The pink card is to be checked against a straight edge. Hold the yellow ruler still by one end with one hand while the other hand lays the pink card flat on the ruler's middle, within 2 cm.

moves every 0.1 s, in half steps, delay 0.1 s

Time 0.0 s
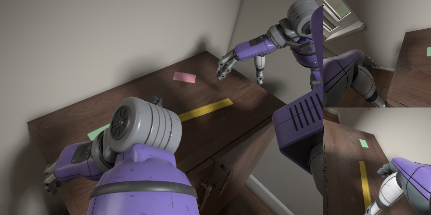C545 R563612392500600500401500514096t515488623i521606624m504606625r487607622e637618397 L472609304500600500599500485096t515512623i521394624m504394625r487393622e507581228

hold
Rm500498500
Ri498500500m500481499r500489501
Ri496500500m500456485r500458494
Ri495500500m502446462r502437467
Rm502461457r503452448
Ri498500500m502484471r502481459
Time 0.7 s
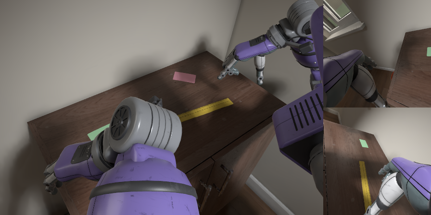C545 R563612392500600500401500514075t515488623i516605624m505551597r489548600e637618397 L472609304500600500599500485096t515512623i521394624m504394625r487393622e507581228

Rr501497481
Rm500499494r500499493
Rm500500495r500500495
Lm500502500
Li498500500m500519499r500511501
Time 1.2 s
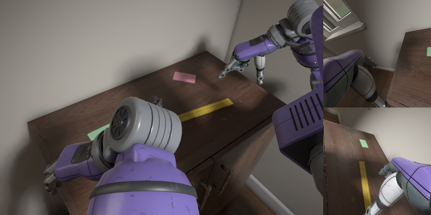C545 R563612392500600500401500514072t515488623i515606624m506543575r490540567e637618397 L472609304500600500599500485096t515512623i521394624m504394625r487393622e507581228

Li496500500m500544485r500542494
Li495500500m501554462r502563467
Lm502539457r503549448
Li498500500m502516471r502521458
Lm501503489r501502478
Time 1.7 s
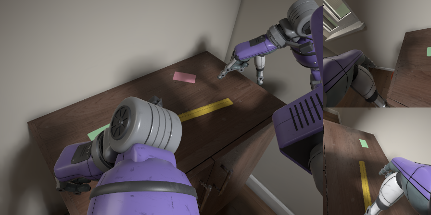C545 R563612392500600500401500514072t515488623i515606624m506543574r490540566e637618397 L472609304500600500599500485072t515512623i516396624m505455584r490460579e507581228

Lm500501494
Li500501500m500500495
R497504505501496502500t500506502i500495502 L505504509502504499500t500494502i500506502r500500499
R489510515505488503500t500511502i500489502 L512512524503508497500t500489501i500511501m500500499
R479518528510478505500t500511501i500489501 L523520543506514495500t500489501i500515499
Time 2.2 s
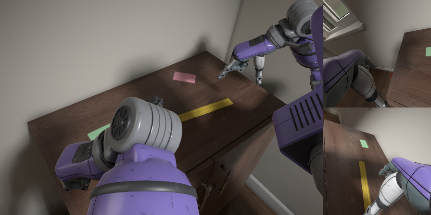C545 R562612393499600501401499512067t515491624i515602625m506543574r490540566e637618397 L473609305501600501599499484067t515509624i515398625m506456574r490460567e507581228

R473524539512468508500t500510499i500488496 L532526559509520492500t500490499i500511495
R468528548515460511500t500508495i500490491 L539532574512526492500t500491495i500510488
R463530555517456511500t500510490i500493492 L543534584514528491500t500489488i501511484e494524539
R458532559519454513500t500505493i500496492 L546536589514530491500t500489484i501510488
R458532559519452513500t500503494i500497494 L546536589512530490500t500490487i500503494
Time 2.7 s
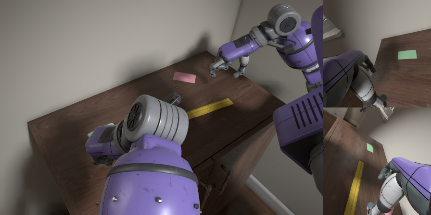C545 R554619405489599511403492479039t516509618i515584617m506543574r490540566e636621397 L482617324508599509593495463035t516489616i516422610m506457574r490460567e505587236

R459532560519452513500t500502498i500498500 L548536591514532488500t500495493i500503499
R459530560520452512500t500509497i500494500m500500498r500500498 L546534589515530490500t500497498
R459530560520452512500t500502499i500498499m500501500r500500499 L546536589515530490500i500501500
R459532560520452514500t500504499i500495497m500500499r500500499 L548536591515530490500t501495499i501504499m500500498r500499498e507532555
R461534562520454514500t500507499i501493497m500500497r500500497 L546538592515530490500t500499500i500502500m500500499r500500499e511528556
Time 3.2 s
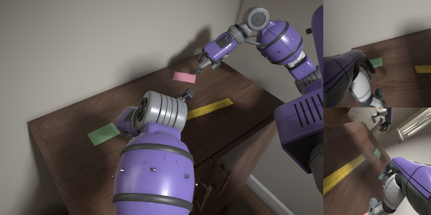C545 R542628421471594519423489437031t516515614i516578613m506544573r490540565e629621401 L495626348522596516578493438025t516481607i516426607m506457574r490460566e505597250

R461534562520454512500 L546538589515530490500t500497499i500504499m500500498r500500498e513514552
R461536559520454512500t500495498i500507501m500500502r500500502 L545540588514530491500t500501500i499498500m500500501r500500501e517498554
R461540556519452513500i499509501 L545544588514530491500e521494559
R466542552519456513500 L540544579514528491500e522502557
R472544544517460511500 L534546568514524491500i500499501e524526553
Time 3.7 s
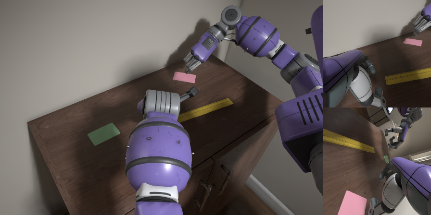C545 R531637437453586517458494410033t515514611i516580612m506544574r490540566e617613407 L509637372535592519557495418023t516480606i517427607m506457574r490460566e509599266

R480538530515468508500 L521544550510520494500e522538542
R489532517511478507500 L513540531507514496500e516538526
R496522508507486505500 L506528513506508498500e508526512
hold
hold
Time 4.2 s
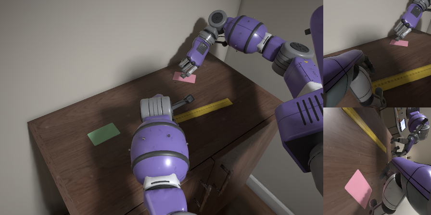C545 R527645443444582513479501402035t515513611i515581612m506544574r490540566e607606410 L513646381542588520545499411024t516480606i517426608m506457574r490460566e514607275

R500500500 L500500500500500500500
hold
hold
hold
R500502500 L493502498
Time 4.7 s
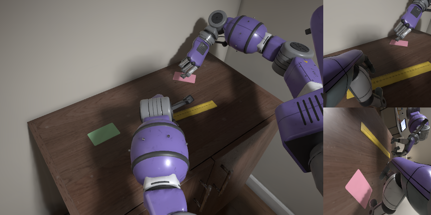C545 R527645443444582513479501402035t515513611i515581612m506544574r490540566e607606410 L513646381542588520545499410024t516480606i517426608m506457574r490460566e514607275

R503510503 L468508493
R505520506 L443514488
R505526509 L434524487500498500500
R505528509502502499500 L442532487e504510507
R504524505 L467530492e502504506
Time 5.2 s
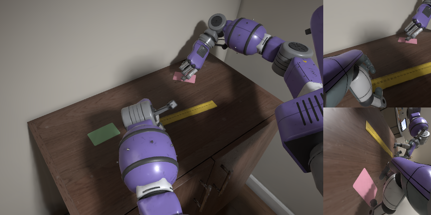C545 R528650444444582513479501402035t515513611i515581612m506544574r490540566e607606410 L502650379542588521545499411024t516480606i517426608m506457574r490460566e515610276

R503522500500500500500 L487522498e503502503
R500518500 L498518501e503504503
R500514500 L501514502
R500512500 L500508500
Ri500501501
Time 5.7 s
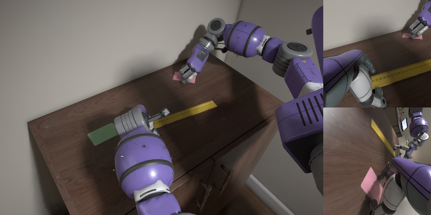C545 R528653444444581514479502402035t515512611i515580611m506544574r490540566e606606410 L499655378542588521545500411024t516480606i517426607m506457574r490460566e515611277

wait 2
Rt502505496i501496497 Lt500496500i500505500
hold
R501510502i501495497 Li500505500
Rt501504499i501496499 Lt500497500i500504500
Rt500502499i500498500r500500499
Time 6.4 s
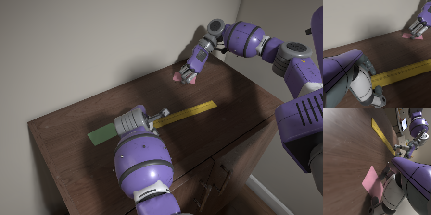C545 R528654444444582513479501402030t516516607i516578608m506544574r490540566e606606410 L499655378542588521545500411018t517477606i517431607m506457574r490460566e515611277

Rt500503499m500500497r500500497 Lt500501500i500501500
Lt500499500i501502499m500500498r500500498
Rm500500497r500500497 Lm500500497r500500497
Rm500500497r500501498 Li500503500m500500497r500500497
Lm500500497r500500497
hold
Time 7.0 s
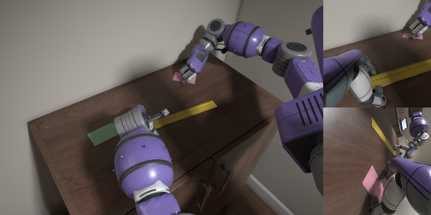C545 R528654444444582513478501402029t516517607i516579608m506544570r490541562e606606410 L499655378542588521545499411017t517476606i518432608m506457571r490460563e515611277

hold
R501504502
R501500502
R501498502
R500496500
R499488498
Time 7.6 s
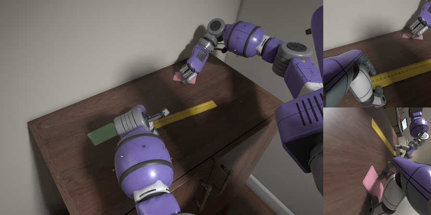C545 R528654444444582514479502402029t516518607i516580608m506544569r490541561e606606410 L499655378542588521545500411017t517477607i517432608m506456569r490460561e515611277

R499482496500498500500
R499476483500492500500
R497474469500486500500
R494474453500480500500
R492478438500476500500
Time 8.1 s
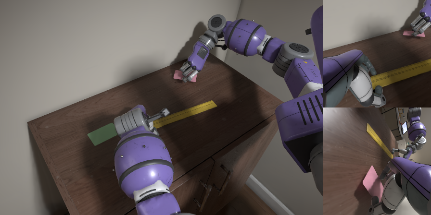C545 R528649441443582511484502401029t516518607i516580609m506544569r490541561e607607410 L499655378542588521545500411017t517477607i517432608m506456569r490460561e515611277

R492482423499470498500
R490486414499468498500
R488492408500466500500e503496500
R489498407498466501500
R489506407497466500500
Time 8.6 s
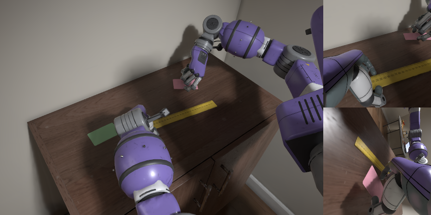C545 R525644420443582496510503401029t516518607i516580609m506544569r490541561e609608410 L499655378542588521545500411017t517477607i517432608m506456569r490460561e515611277

R490510411499466498500t500501500i501496499r500500499
R491514421500470500500
R492520431498474501500
R493524448497478500500
R495524463498484501500
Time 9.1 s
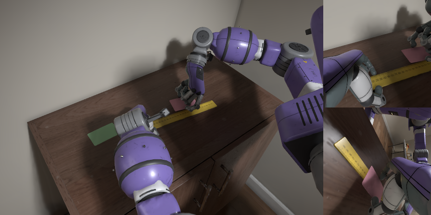C545 R523647397446582480537502407030t516517607i516579608m506544569r490541561e607606410 L499655378542588521545500411017t517477607i517432608m506456569r490460561e515611277

R498522476500490500500
R500518487
R499514496
R499510498
hold
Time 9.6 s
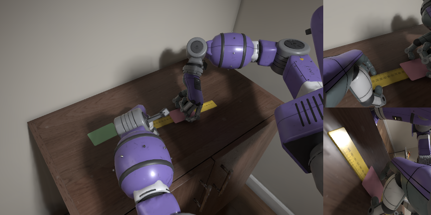C545 R523653391448582476545502411030t516517607i516579608m506544569r490541561e604604411 L499655378542588521545500411017t517477607i517432608m506456569r490460561e515611277

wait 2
Rt500501500i500499500
Rt500499500i500499500
Ri500501501
Rt500498500i500502503
Rt499496503i499503504m500500502r500500502
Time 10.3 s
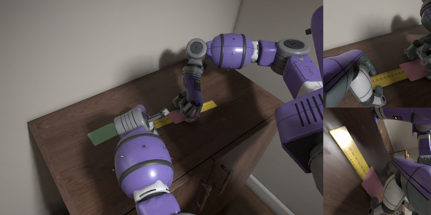C545 R523653391448582476545502411031t516516607i516579609m506544569r490541561e604604411 L499655378542588521545500411017t517477607i517432608m506456569r490460561e515611277

Rt499497503i499501501m500500503r500499503
Rt499497505i499502504m500500504r500499504
R500498500i500502503m500500503
R500492500t500497506i500504506m500500502r500500502
R500484500t500498504i500504505
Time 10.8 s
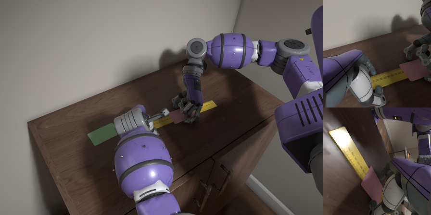C545 R523653391448582476545502411037t515511613i515582615m506544573r490540565e604604411 L499655378542588521545500411017t517477607i517432608m506456569r490460561e515611277

R502468506t500497505i500505506m500500501r500500501
R503454513t500494507i500507507
R508442525t499492507i501504506 Li500501500m500500499
R511434538i500504503 Lt501500500i500501500m501500500
R513438544t501496502 Lt500501500i500499500m500500501
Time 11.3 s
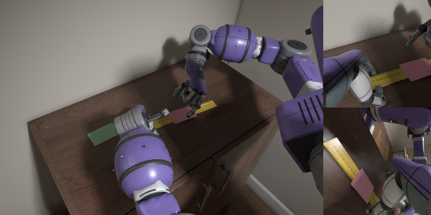C545 R524641394448582476545502411051t514502623i515592625m506544574r490540566e605604411 L499655378542588521545500411017t517477607i517432608m506456569r490460561e515611277

R511448538 L500500500t500502500i500498500
R508464525t501499500 L500494500t500501500i500499500m499500500
L500482500t500501500i500498500
R500496503 L499468496t498506501i499492500m500500501r500500502
L495452488m500500503r500500503
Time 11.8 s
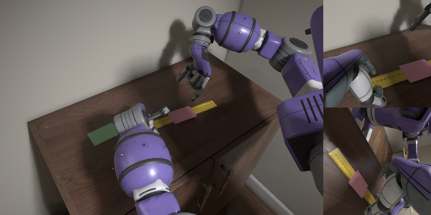C545 R526631401448582476545502411054t515500624i515594626m506544574r490540566e604602411 L499652378542588521545499411020t517478607i517430608m506457570r490460561e515610277

L491440474t499502500i499496500m500500504r500500503
L488434461t499505504i499494505r500500502
L484436456t499507507i499494507r500500502e477456457
L487446463t499506506i499494507e483456465
L492462475e491466474
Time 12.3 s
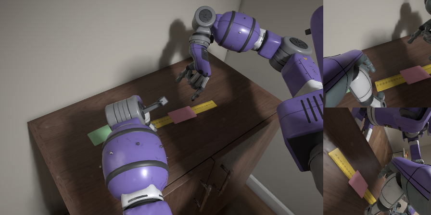C545 R526631401448582476545502411054t515500624i515594626m506544574r490540566e604602411 L496637370542589521546500411036t515488613i515418614m506457574r490460566e510602268

Lt500502502
Lt500501501
L500502500
hold
hold
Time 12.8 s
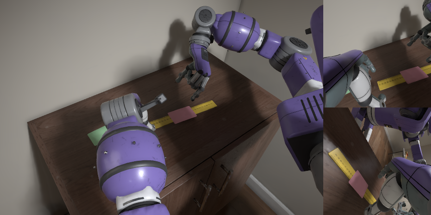C545 R526631401448582476545502411054t515500624i515594626m506544574r490540566e604602411 L496634368542588521545499411039t515491615i515416616m506457574r490460566e509597265

hold
hold
hold
hold
hold
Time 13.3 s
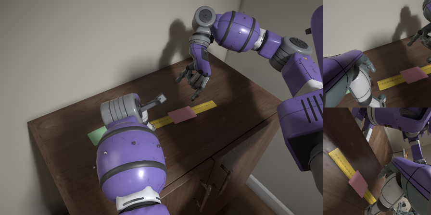C545 R526631401448582476545502411054t515500624i515594626m506544574r490540566e604602411 L496633368542588521545499411039t515491615i515416616m506457574r490460566e509597265

done
